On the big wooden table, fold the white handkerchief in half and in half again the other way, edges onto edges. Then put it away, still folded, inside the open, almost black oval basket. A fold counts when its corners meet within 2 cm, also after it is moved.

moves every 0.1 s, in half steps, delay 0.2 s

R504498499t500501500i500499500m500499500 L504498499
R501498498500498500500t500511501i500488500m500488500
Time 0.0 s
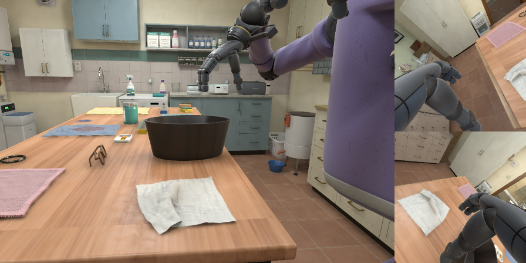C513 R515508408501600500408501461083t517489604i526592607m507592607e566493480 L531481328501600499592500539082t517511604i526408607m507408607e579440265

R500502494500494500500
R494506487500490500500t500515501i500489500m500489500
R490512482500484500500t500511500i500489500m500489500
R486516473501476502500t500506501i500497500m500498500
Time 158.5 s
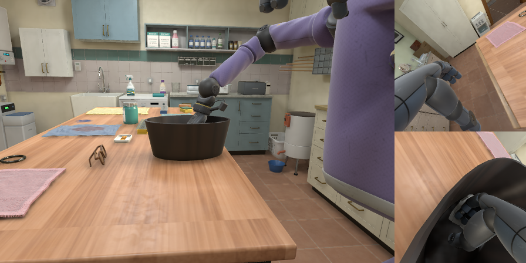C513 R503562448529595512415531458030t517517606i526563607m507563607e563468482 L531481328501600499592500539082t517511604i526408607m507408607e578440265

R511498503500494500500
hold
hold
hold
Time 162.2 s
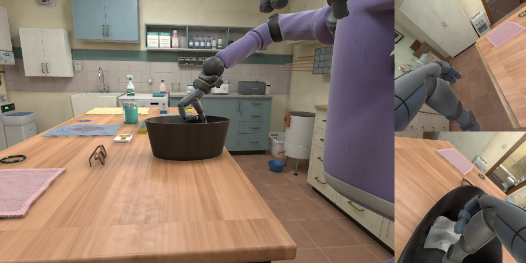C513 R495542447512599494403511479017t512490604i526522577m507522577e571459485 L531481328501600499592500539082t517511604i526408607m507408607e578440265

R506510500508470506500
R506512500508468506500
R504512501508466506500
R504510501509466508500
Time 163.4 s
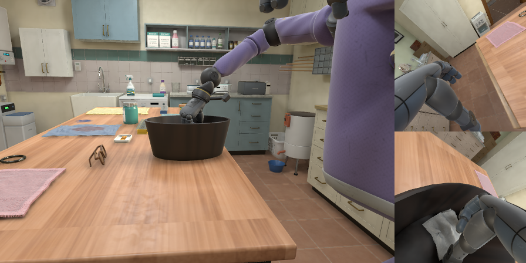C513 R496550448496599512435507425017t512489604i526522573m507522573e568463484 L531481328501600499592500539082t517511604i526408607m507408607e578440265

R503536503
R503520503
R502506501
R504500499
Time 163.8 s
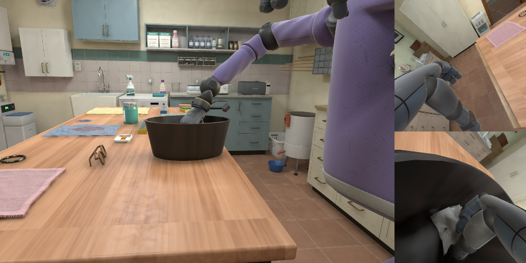C513 R496559449493599514440507420017t512489604i526522573m507522573e565467483 L531481328501600499592500539082t517511604i526408607m507408607e578440265

hold
hold
hold
R502502499
R504506499
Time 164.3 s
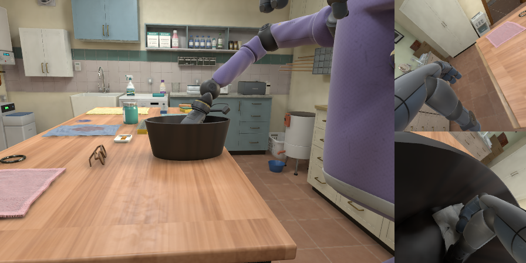C513 R496560449493599514440507420017t512490604i526522573m507522573e565467483 L531481328501600499592500539082t517511604i526408607m507408607e579440265

R504508499
R503508497
R503508497
R502508499
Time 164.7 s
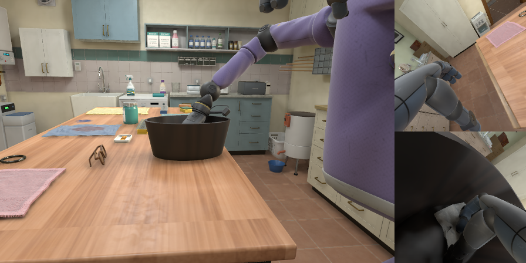C513 R497562449493599514440507420017t512490604i526522573m507522573e564468483 L531481328501600499592500539082t517511604i526408607m507408607e579440265

R502508499
R504508499
R504506499
R504504499
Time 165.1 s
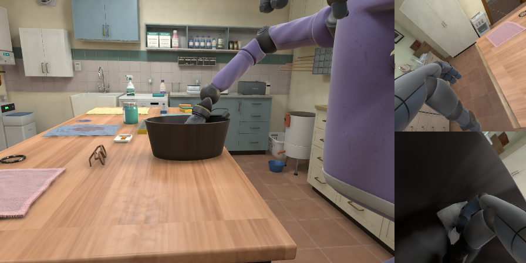C513 R497564449493599514440507420017t512490604i526522573m507522573e563469482 L531481328501600499592500539082t517511604i526408607m507408607e578440265

R503500497
R502496499
R502496499
hold
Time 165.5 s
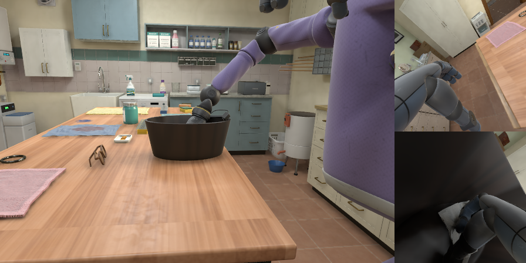C513 R497565449493599514440507420017t512490604i526522573m507522573e563470482 L531481328501600499592500539082t517511604i526408607m507408607e578440265

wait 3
R501494498500500500500
R499494498
R496494499
R494496500
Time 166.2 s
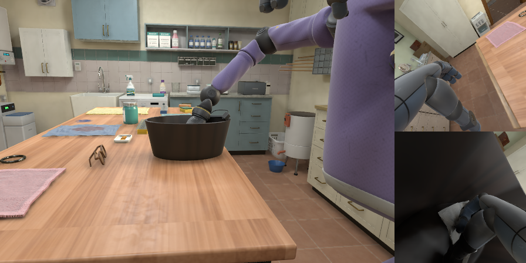C513 R497565449493599514440507420017t512490604i526522573m507522573e563470482 L531481328501600499592500539082t517511604i526408607m507408607e578440265

R492496502
R493496504
R495496506
R495496506
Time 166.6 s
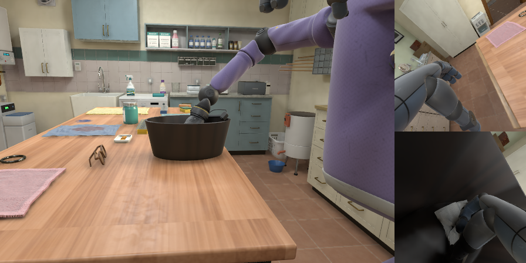C513 R495565450493599514440507420017t512490604i526522573m507522573e562471482 L531481328501600499592500539082t517511604i526408607m507408607e578440265

R495496504
R495496504
hold
hold
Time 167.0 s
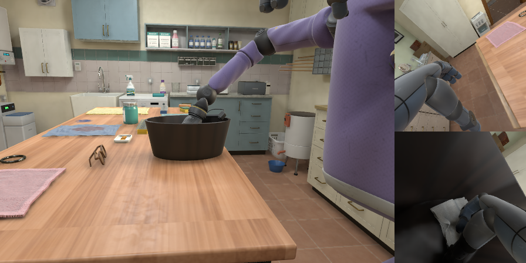C513 R493565451493599514440507420017t512490604i526522573m507522573e562471482 L531481328501600499592500539082t517511604i526408607m507408607e579440265

hold
R505490496
R506480494
R508464491
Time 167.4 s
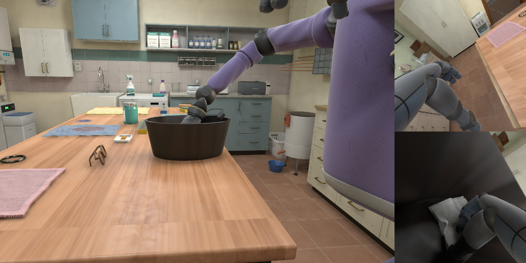C513 R493565451493599514440507420017t512490604i526522573m507522573e562471482 L531481328501600499592500539082t517511604i526408607m507408607e579440265

R509450489
R509444487
R507446488
R505458490
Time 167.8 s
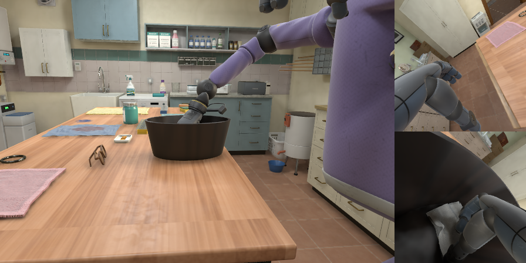C513 R494558450493599514440507420017t512490604i526522573m507522573e564468483 L531481328501600499592500539082t517511604i526408607m507408607e579440265

R504474493
R503486497
hold
hold
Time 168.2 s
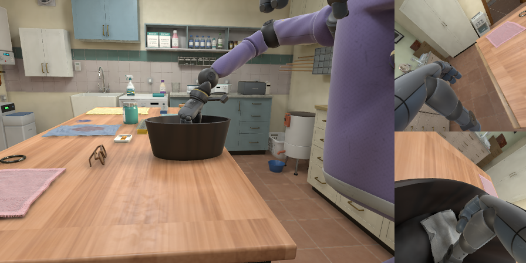C513 R494550448493599514440507420017t512490604i526522573m507522573e567464484 L531481328501600499592500539082t517511604i526408607m507408607e579440265

hold
R502492499498504501500t505516501i500529529m500526528
R500488500498510499500t505516502i500541534m500541534
R496480501495518497500t504514501
R492472502493524498500t501510500i500521509m500521509
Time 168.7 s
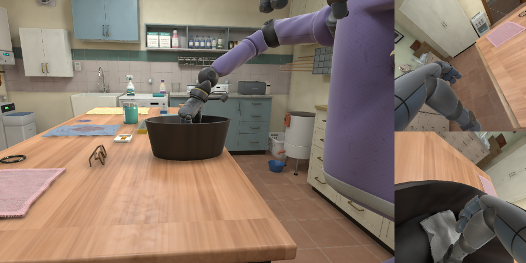C513 R494549448493599514439507421017t513493605i526526581m507526581e568463484 L531481328501600499592500539082t517511604i526408607m507408607e578440265

R490468503493530498500t500509500
R490468501493532496500t500510500i500502500m500502500
R487470500493530496500t500505500i500496499m500498500
R485470498493530496500t500505500i500500499m500500499
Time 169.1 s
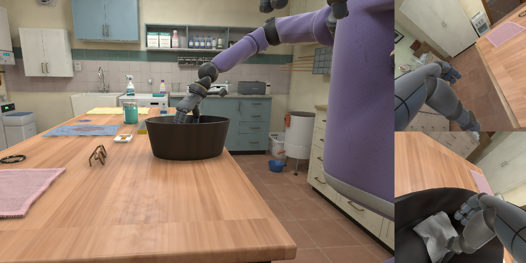C513 R493545449498599510427505432037t517510606i526563607m507563607e569461484 L531481328501600499592500539082t517511604i526408607m507408607e578440265

R485472500493530496500i500501500m500501500
R487474500493528496500
R491480499495522497500
R495486497496514499500
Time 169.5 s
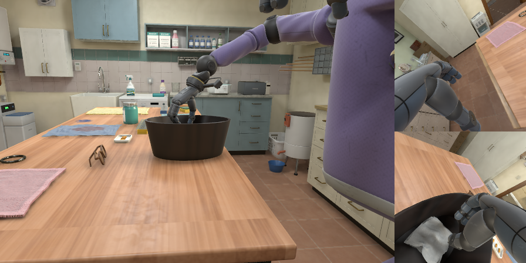C513 R489539449503600505413505450030t517517606i526562606m507562606e569460484 L531481328501600499592500539082t517511604i526408607m507408607e578440265

R499492498
R500496500500502500500
hold
R504496499
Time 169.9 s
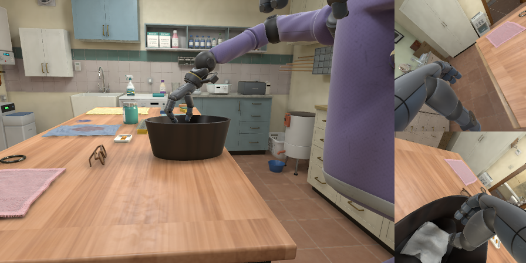C513 R487537449505600501408505461030t517517606i526563607m507563607e569460484 L531481328501600499592500539082t517511604i526408607m507408607e578440265

hold
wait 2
R504490499t500488500i500512500m500512500
R504480499499500502500t500477500i500523500m500522501
R504464499499500504500t500474498i500526500m500523500
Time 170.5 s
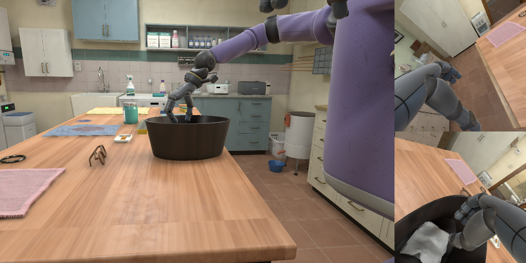C513 R487536449505600502408505461030t517517606i526563607m507563607e569460484 L531481328501600499592500539082t517511604i526408607m507408607e578440265

R506448498498500507500m500517499
R515432495496500507500m500509499e529480506
R525424494497500509500
R538424493497500509500
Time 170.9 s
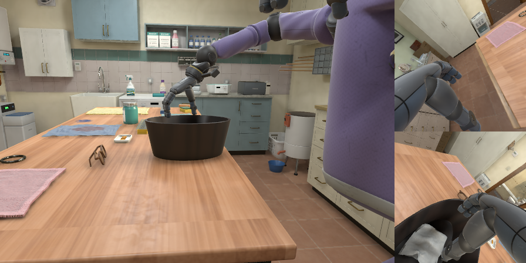C513 R487532449503600501408503461076t516495606i526586607m507586607e572457485 L531481328501600499592500539082t517511604i526408607m507408607e578440265

R545428490497500509500
R543438489496500507500
R535450491498500507500
R525466494
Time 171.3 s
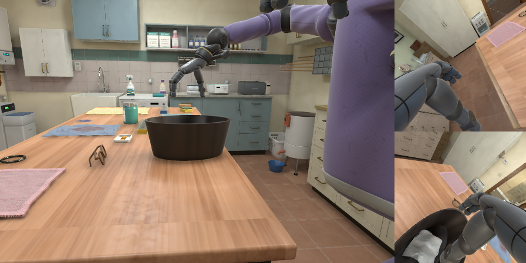C513 R493516448496600498408496461083t517490604i526591607m507591607e583449486 L531481328501600499592500539082t517511604i526408607m507408607e579440265

R516478497499500502500
R508488498
hold
hold
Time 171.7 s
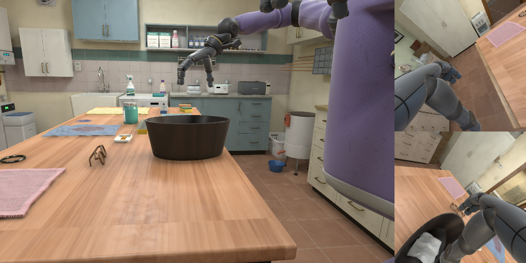C513 R499507446492600497408491461083t517489604i526592607m507592607e590445486 L531481328501600499592500539082t517511604i526408607m507408607e578440265

R504498499
hold
hold
hold
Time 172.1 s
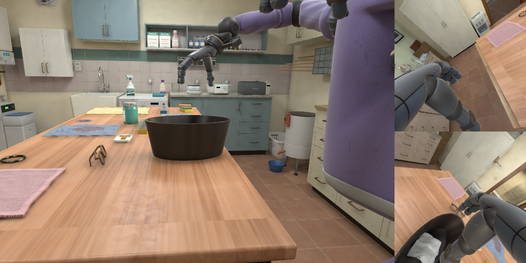C513 R499507446492600497408491461083t517489604i526592607m507592607e590445486 L531481328501600499592500539082t517511604i526408607m507408607e578440265

hold
hold
hold
hold
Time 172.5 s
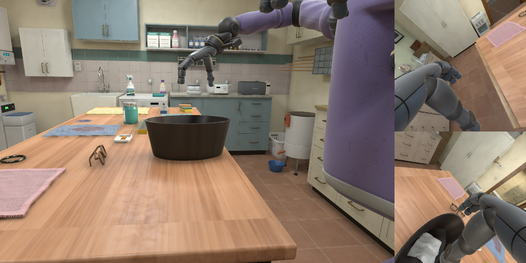C513 R499507446492600497408491461083t517489604i526592607m507592607e590445486 L531481328501600499592500539082t517511604i526408607m507408607e578440265

hold
hold
hold
hold
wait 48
done
